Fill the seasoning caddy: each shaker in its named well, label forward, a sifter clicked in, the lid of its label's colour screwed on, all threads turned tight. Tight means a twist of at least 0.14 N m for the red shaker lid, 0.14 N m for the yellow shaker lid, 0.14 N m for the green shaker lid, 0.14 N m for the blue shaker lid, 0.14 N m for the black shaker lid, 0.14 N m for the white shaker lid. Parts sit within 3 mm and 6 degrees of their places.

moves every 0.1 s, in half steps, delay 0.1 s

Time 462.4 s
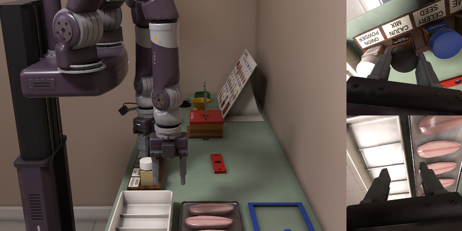C518 R494629509500600501600500498058e485503515 L477637576500600499564501576046e476510578

L499500502500614500500
L499500502501614498500
L499500502501614498500
L499500502500614500500
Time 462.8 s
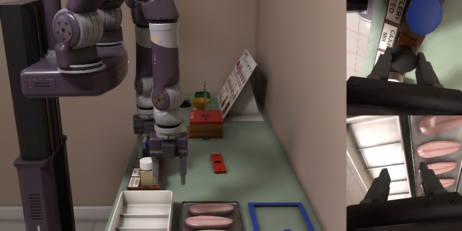C518 R494629509500600501600500498058e485503515 L478637576500600500600500503046e476511579

L500500500500616500500
L500500500498616499500
L500500500498616499500
L498500499498614499500
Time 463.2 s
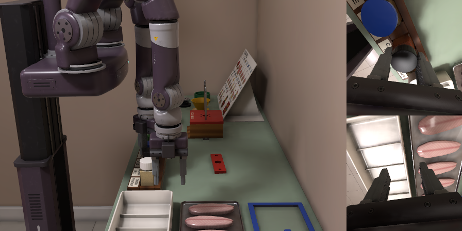C518 R494629509500600501600500498058e485503515 L478637576500600500570500428046e475511581

L498500499498614499500
L498500499498616499500
L498500499498612499500
L498500499498596499500e501502496
